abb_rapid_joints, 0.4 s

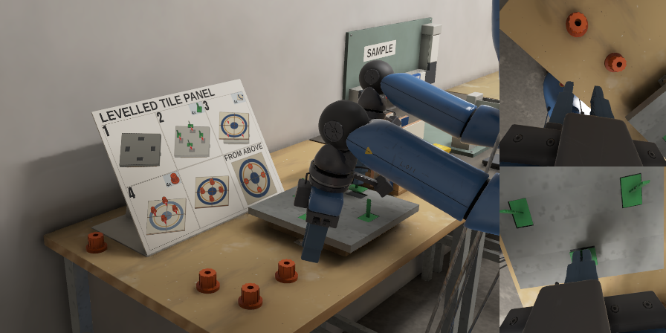R joints 10 -18 127 14 -106 -76, 332 -207 87, 8 23 -97, 94 -34 0, 2. L joints -10 -25 135 0 -98 26, 316 174 102, 20 -4 -98, 28 -96 9, 28. Torso joints 778. Base. Camera 55 1053 579, 37 -86 -34, -92 -39 0
T_ROB_R: MoveAbsJ [10.4,-17.7,126.7,14.5,-106.3,-76.2], vmax, fine, tool0;
T_ROB_R: g_MoveTo 1.9;
T_ROB_L: MoveAbsJ [-9.8,-24.8,134.8,0.2,-98.0,26.4], vmax, fine, tool0;
T_ROB_L: g_MoveTo 27.7;
Set_torso [778.1];
Set_base [0.0,0.0,0.0];

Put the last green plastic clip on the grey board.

T_ROB_R: MoveAbsJ [10.5,-17.9,126.8,14.4,-106.2,-76.3], vmax, fine, tool0;
T_ROB_R: g_MoveTo 0.0;
Set_base [-0.1,0.0,0.0];
